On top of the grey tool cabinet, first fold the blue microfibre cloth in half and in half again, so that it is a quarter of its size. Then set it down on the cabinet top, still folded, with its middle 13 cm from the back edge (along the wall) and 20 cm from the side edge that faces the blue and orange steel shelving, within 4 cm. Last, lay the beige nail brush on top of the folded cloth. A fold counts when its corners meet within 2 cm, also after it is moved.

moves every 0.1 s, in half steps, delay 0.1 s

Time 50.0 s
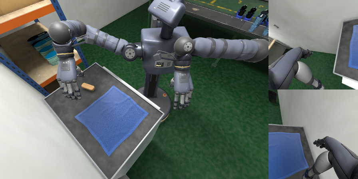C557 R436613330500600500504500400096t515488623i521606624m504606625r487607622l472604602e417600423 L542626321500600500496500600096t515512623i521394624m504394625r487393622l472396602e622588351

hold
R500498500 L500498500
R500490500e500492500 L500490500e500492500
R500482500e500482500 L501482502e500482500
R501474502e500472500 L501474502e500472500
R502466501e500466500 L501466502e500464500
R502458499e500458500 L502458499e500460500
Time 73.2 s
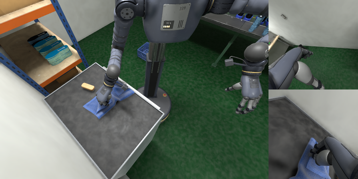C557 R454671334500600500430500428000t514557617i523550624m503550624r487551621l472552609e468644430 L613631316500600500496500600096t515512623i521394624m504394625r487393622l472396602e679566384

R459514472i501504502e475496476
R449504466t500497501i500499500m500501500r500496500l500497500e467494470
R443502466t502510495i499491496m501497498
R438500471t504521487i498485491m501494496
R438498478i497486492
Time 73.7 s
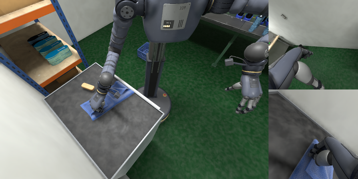C557 R443676327500600500430500428000t514558617i523548624m503549623r487548622l472550610e462643424 L613631316500600500496500600096t515512623i521394624m504394625r487393622l472396602e679565384

R436498485
R434500487t507518489
R432498488i502487494m503492496
R432494488t508519489i501487493
R437486490
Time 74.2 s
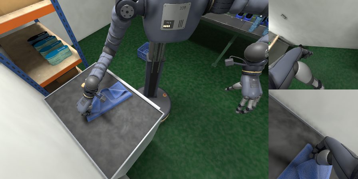C557 R425675322500600500430500428000t511560616i518546622m502550624r487547621l472550609e454640419 L613631316500600500496500600096t515512623i521394624m504394625r487393622l472396602e679565384

R448472492i500486493
R469454492
R488450493t506518488
R497470497
R500490500t505513492i499488494m501493497r500504500l500503500
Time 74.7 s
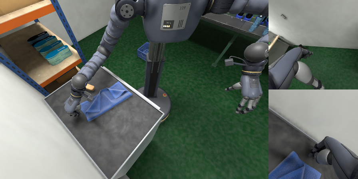C557 R414667320500600500430500428000t514562616i521548623m503551624r487547621l472550609e447636414 L613631316500600500496500600096t515512623i521394624m504394625r487393622l472396602e679565384

Rt503506497i500492495m501495497
Rt503498502i501496497m501497498
R507502504500504500500t502495504i502499498m501498499l500502500
R533504516500514500500t499487506i500504500m500502500r500503500l500504500
R559506527500524500500t499476508i502509501m499507501r500507500l500507500e540522516
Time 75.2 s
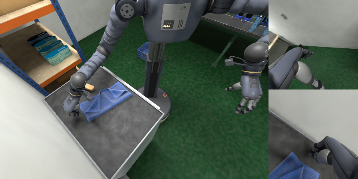C557 R414666320500600500429500429000t514561618i523548622m503551624r487551621l472553609e447637414 L613631316500600500496500600096t515512623i521394624m504394625r487393622l472396602e679565384

R576506535501530502500t499472508i502513502m499510501r500509500l499508500
R583506537501534502500t498471508i503513502l500507500
R583508539500534500500
R581508538502532499500t499482504m501503501
R571508532502530499500t500495500i500501501
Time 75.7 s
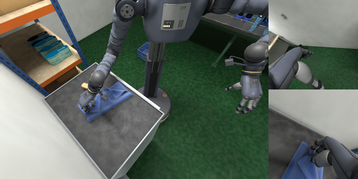C557 R434667329499600500413499451009t512537625i525561623m502561625r487560621l472562609e462644418 L613631316500600500496500600096t515512623i521394624m504394625r487393622l472396602e679565384

R559506527502526499500i499499501e543512505
R545504521500518500500t501500499i498499501e514504505
R531504514500512500500t501501500i498499501e495500505
R515504508t502501500i498499501e492498500
R503500503501502498500i498499501m501499500e496498499
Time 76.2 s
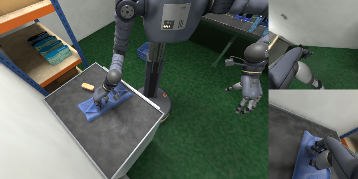C557 R448669336499600500405499470015t513532625i524562625m503561626r487560621l472563609e471646420 L613631316500600500496500600096t515512623i521394624m504394625r487393622l472396602e679566384

R500500500i498499500
R499500498500500500500
Rt501501499
R500504500
R501518502
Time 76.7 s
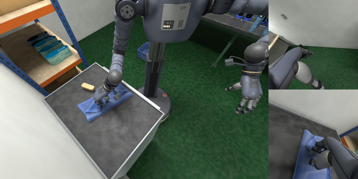C557 R449669336500600500404500471012t514533625i521560625m504560626r487560621l472563609e470646420 L613631316500600500496500600096t515512623i521394624m504394625r487393622l472396602e679566384

R501528502
R500528500
R498522501
R494512500
R485504500
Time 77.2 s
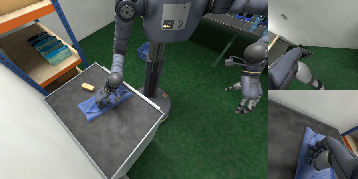C557 R449675336500600500404500471012t515534624i521560625m504560626r487560621l472563609e471646422 L613631316500600500496500600096t515512623i521394624m504394625r487393622l472396602e679566384

R473500501
R466500503
R464500504
R465500501
R469500500
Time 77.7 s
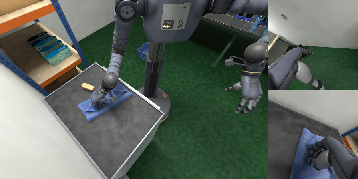C557 R442675336500600500404500471012t515534624i521560625m504560626r487560621l472563609e468645423 L613631316500600500496500600096t515512623i521394624m504394625r487393622l472396602e679566384

R473498501e480494503
hold
R496500501
hold
hold
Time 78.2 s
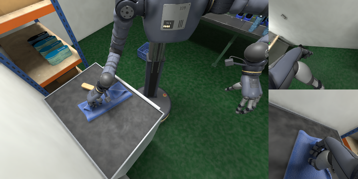C557 R436675337500600500404500471012t515534624i521560625m504560626r487560621l472563609e465644423 L613631316500600500496500600096t515512623i521394624m504394625r487393622l472396602e679566384

R480500501
R457500502
R440500502
R434500502
R434500502498500501500
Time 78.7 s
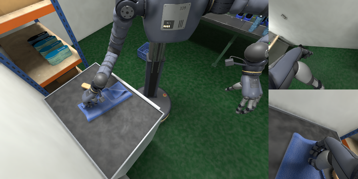C557 R427675337500600500404500471012t515534624i521560625m504560626r487560621l472563609e462643423 L613631316500600500496500600096t515512623i521394624m504394625r487393622l472396602e679566384

R438500502
R441498504e469486502
R443494505e469484500
R450484506e471486500
R458474505
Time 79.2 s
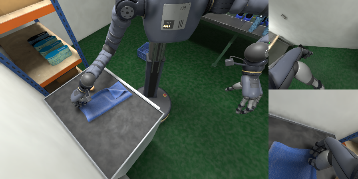C557 R411674338500600500404500471012t515534624i521560625m504560626r487560621l472563609e454640423 L613631316500600500496500600096t515512623i521394624m504394625r487393622l472396602e679565384

R478460504
R498454501
R506468498
R504488499
hold
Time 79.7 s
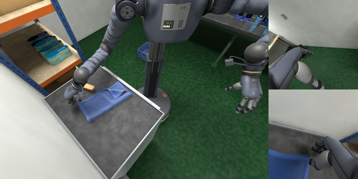C557 R407666338500600499404499471012t515534624i521560625m504560626r487560621l472563609e450638422 L613631316500600500496500600096t515512623i521394624m504394625r487393622l472396602e679566384

hold
R526504503500490500500t500495500i500504500m500505499r500505500l500504500
R557506505500480500500t500487500i500513500m500513499r500513500l500513500
R581508509502472499500t500483500i500516500m500515500r501513500l499516500
R590508510502470499500m500512500r500512500l500512500e516498541
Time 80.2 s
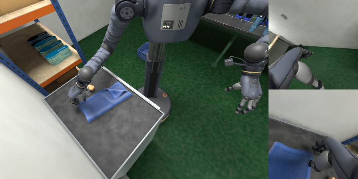C557 R415667339500600500408500462028t515526624i521568625m504568625r487569621l472571610e452638425 L612631316500600500496500600096t515512623i521394624m504394625r487393622l472396602e679566384

R588514509500470500500
R574520506499474498500t500498500
R555526504499482498500r500501500
R536532503500490500500
R519530501500496500500
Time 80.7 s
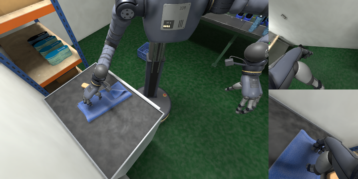C557 R435672341500600500418500442046t515516624i521577625m504577625r487578621l472580610e457638434 L613631316500600500496500600096t515512623i521394624m504394625r487393622l472396602e679566384

R506524500
R501518502
R498512499
R493506489500494500500
R486502479500488500500
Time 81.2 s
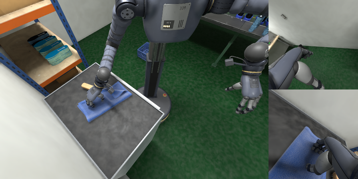C557 R436677340500600500419500441046t515516624i521577625m504577625r487578621l472580610e459639436 L613631316500600500496500600096t515512623i521394624m504394625r487393622l472396602e679566384

R481500468500484500500m500501501
R480500464500482500500i499500501
R481502468500482500500
R485500477500486500500e471488485
R492490488i500501500e479490491
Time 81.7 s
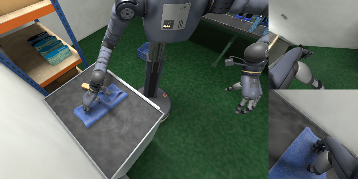C557 R431677332500600500429500429046t515516624i521576626m504577625r487578621l472580610e452637431 L613631316500600500496500600096t515512623i521394624m504394625r487393622l472396602e679566384

R499482496
R500468500
R500462500
R500472500
hold
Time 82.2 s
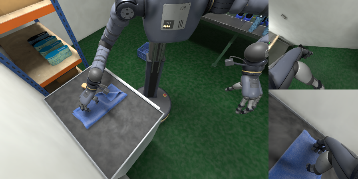C557 R431670331500600500430500428047t515516624i521578626m504578626r487578621l472580610e448635429 L613631316500600500496500600096t515512623i521394624m504394625r487393622l472396602e679565384

hold
hold
R522500513498494501500t500509500i500491500m500491500r500492500l501493500
R544498525495490504500t500512500i500487500m500487500r500488500l501489500
R554498529495488504500t500512500i500486500m500487500r500488500l500490500
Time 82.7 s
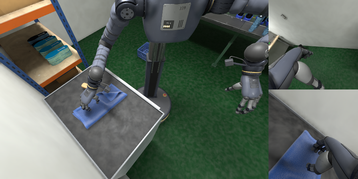C557 R434669333499600499432499426038t515520624i521573626m504573626r487573622l472576610e448635431 L612631316500600500496500600096t515512623i521394624m504394625r487393622l472396602e679565384

R551496527495488504500t500510500i500493499m500494499r500493500l500489500
R541498522495492504500t500503500i500495499m500494499r500495500l500495500
R529500515497494503500t500503500r500496500l500495500
R515502508t500503499i500498500m500499500
R505502503t501515495i500492498m500497499
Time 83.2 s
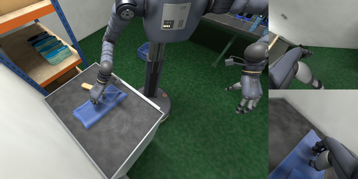C557 R445669339496600495439493421015t515531624i521561625m504561625r487562622l472564610e454635440 L613631316500600500496500600096t515512623i521394624m504394625r487393622l472396602e679565384

Rt500504499i500499500m500499500
Rt501511497i500495498m500496499
R500500500500498500500t500496502i500502501m500501501
R505512503498488501500t500493502i500503501
R509524504497478503500
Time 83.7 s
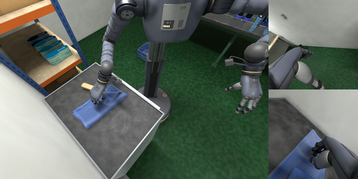C557 R445670339496600494442493419006t516538623i521558625m504560625r487561622l472563610e453634442 L613631316500600500496500600096t515512623i521394624m504394625r487393622l472396602e679565384

R512528507495474504500e479474529
R512526507494474502500t500499501
R511516509496478501500
R508508512500482500500
R506502521500486500500
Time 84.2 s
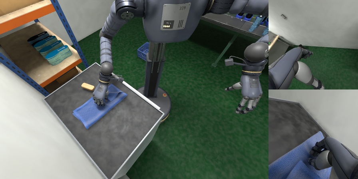C557 R448675341495599490459489409012t515533625i521560625m504560625r487561622l472563610e449628447 L613631316500600500496500600096t515512623i521394624m504394625r487393622l472396602e679566384

R504500528500490500500
R503500534500492500500
R502500537500492500500
R501500535500492500500
R502500529500494500500
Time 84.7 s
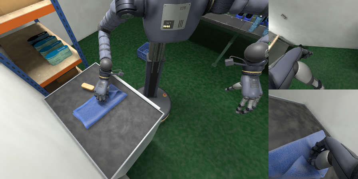C557 R449675349496599490467489406012t515534625i521560625m504560625r487561622l472563610e446621455 L613631316500600500496500600096t515512623i521394624m504394625r487393622l472396602e679566384

R500500516
R500500506
hold
hold
R503500520
R509500541
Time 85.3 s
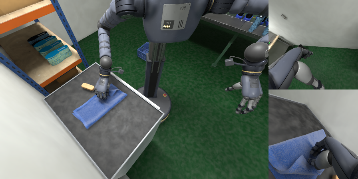C557 R449675352496599490469489405012t515534625i521560625m504560625r487561622l472563610e446618459 L613631316500600500496500600096t515512623i521394624m504394625r487393622l472396602e679566384

R513500555501500498500
R514500558
R514500558502500499500
R513496555504500499500
R510484545508500498500
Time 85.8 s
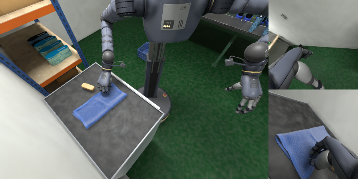C557 R453675367497600491469491405012t515534625i521560625m504560625r487561622l472562610e454608473 L613631316500600500496500600096t515512623i521394624m504394625r487393622l472396602e679566384

R507472533509500495500
R499460513508500490500
R495456497504500484500e463468494
R496470493503498489500e479486493
R499490496e493496498
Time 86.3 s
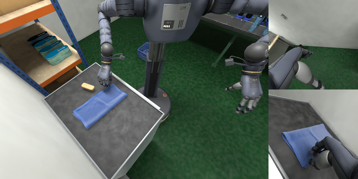C557 R454667372504600496469498405012t515534625i521560625m504560625r487561622l472562610e449600475 L613631316500600500496500600096t515512623i521394624m504394625r487393622l472396602e679566384

R501498498499500498500
hold
hold
R480502479502506501500t500496500i500504500m500504500r500504500l500504500e506536486
R461502455502512501500t500488500i500512500m500512500r500510500l500512500e514572467
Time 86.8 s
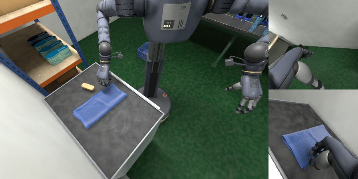C557 R454666372507600497469499405012t515534625i521560625m504560625r487561622l472562610e448599474 L613631316500600500496500600096t515512623i521394624m504394625r487393622l472396602e679565384

R448500438502516501500t500482500i500518500m500518500r500516500l500514500e504582445
R441500429504518501500r500514500l500513500e478568427
R437500424505518503500r500509500l500509499
R435500422505518503500
R435500422504520501500
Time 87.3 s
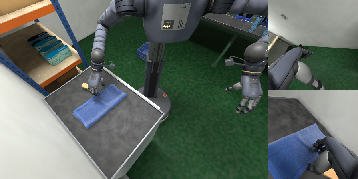C557 R440666356506600500456502410047t515516625i521578625m504579625r487578622l472579610e445617459 L613631316500600500496500600096t515512623i521394624m504394625r487393622l472396602e679566384

R436500424504520501500
R436500424504518501500
R436500424504518501500
R438502426504518501500
R443504431504518501500
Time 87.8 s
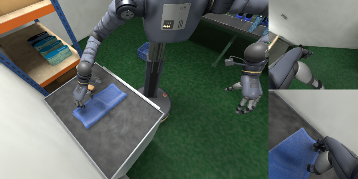C557 R422666335506600503441506420049t515515625i521579625m504579625r487579622l472582609e435623434 L613631316500600500496500600096t515512623i521394624m504394625r487393622l472396602e679566384

R451510443502518501500
R461514455502516501500
R478522473502510501500
R490524486502508501500
R497518497
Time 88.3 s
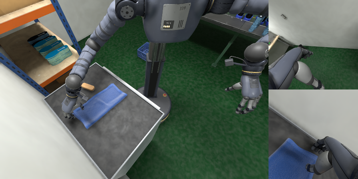C557 R411670321506600506430509429049t515515625i521579625m504579625r487579622l472582609e432625416 L613631316500600500496500600096t515512623i521394624m504394625r487393622l472396602e679566384

hold
hold
hold
R499512498498500501500
R496526495
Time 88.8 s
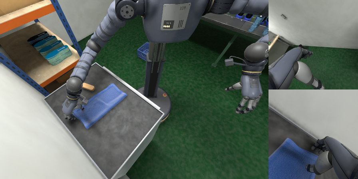C557 R410672321506600507428509431049t515515625i521579625m504579625r487579622l472582609e433626415 L613631316500600500496500600096t515512623i521394624m504394625r487393622l472396602e679566384

R497528497
R499518498
R500508500
R500502500
hold
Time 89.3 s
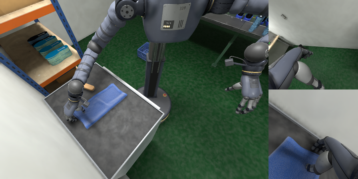C557 R410677320506600506428508431049t515515625i521579625m504579625r487579622l472582609e435627415 L613631316500600500496500600096t515512623i521394624m504394625r487393622l472396602e679566384

hold
Rt500506500i500496500m500496500r500496500l500494500
Ri500495500m500495500r500495500
Rt500506500m500495500r500495500l500494500
R500502500t500505500i500495500m500495500r500495500l501494500
Rt500505500i500496500m500495500r500495500l501494500
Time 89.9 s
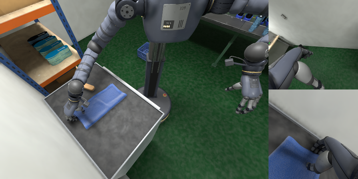C557 R410677320506600506428508431039t515520625i521574625m504574625r487574622l472575609e435627415 L613631316500600500496500600096t515512623i521394624m504394625r487393622l472396602e679566384

R500504500t500505500i500496500m500495500r500495500l500494500
R500504500t500506499i500496500m500495500r500495500l500495500
R500504500t500506499i500496500m500495500r500495500l500495500
R500506500t500506499i500496500m500495499r500495500l500495500
Rt500505500i500496500m500495500r500495500l500495500
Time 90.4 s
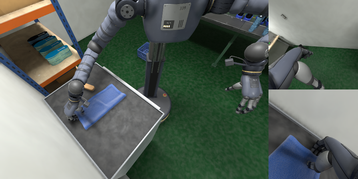C557 R410678320506600506428508431028t515525624i521568625m504567626r487567622l472567609e435628415 L613631316500600500496500600096t515512623i521394624m504394625r487393622l472396602e679566384

R498506501i500496500m500495500r500495500l500496500
R498508501t500505500i500496500m500496500r500495500l500496500
Rt500506500i500495500m500495500r500495500l500495500
Rt500502500i500495500m500495500r500495500
Ri500495500m500495500r500494500l500495500
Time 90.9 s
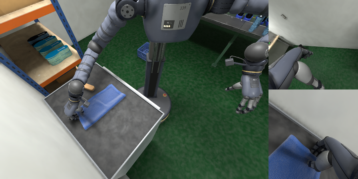C557 R410678320506600506429508431019t515528625i521562625m504560625r487559622l472560609e435628414 L613631316500600500496500600096t515512623i521394624m504394625r487393622l472396602e679566384

Ri500495500m500495500r500494500l500495500
Ri500495500m500495500r500494500l500495500
Ri500494500m500495500r500494500l500495500
Ri500494500m500494500r500495500l501495500
Ri500494499m500494499
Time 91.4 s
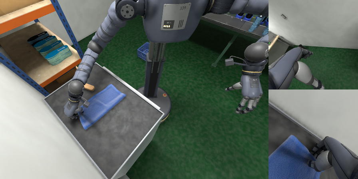C557 R410678320506600506429508431011t515527625i521554626m504552626r487550622l472552609e435628414 L613631316500600500496500600096t515512623i521394624m504394625r487393622l472396602e679566384

Ri500493498m500495499
Rt502521494i499491496m500495497
Rt504535487i499485493m501492495
Rt506546478i498480489m501489493
Rt506543479
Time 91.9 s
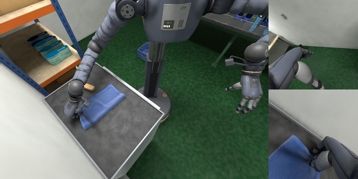C557 R410678320506600506429508431004t514530624i518549625m505549626r487547622l473549609e435628414 L613631316500600500496500600096t515512623i521394624m504394625r487393622l472396602e679566384

R498510501
Ri498479489
Rt505542479m498487493
hold
hold
Rt506542479i497478489m500486493
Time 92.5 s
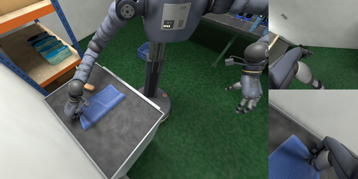C557 R410678320506600506428508431003t515531624i522549625m505550626r487547622l473549609e435628414 L613631316500600500496500600096t515512623i521394624m504394625r487393622l472396602e679566384

R501506502
R503486503498500501500t506543479
R506460507i497478488
R517436516495500504500m499485492
R528426527493500506500i497477488
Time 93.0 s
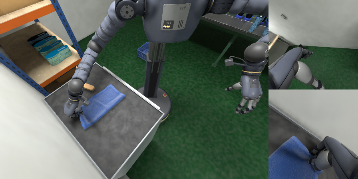C557 R410674320506600505428507431003t515532625i521549625m506550627r487547622l473549609e434627416 L613631316500600500496500600096t515512623i521394624m504394625r487393622l472396602e679566384

R539424535492500508500
R544430538491498511500t505543478m500485492
R547442541491498511500
R547454543491500511500
R550466544489500511500t506543478
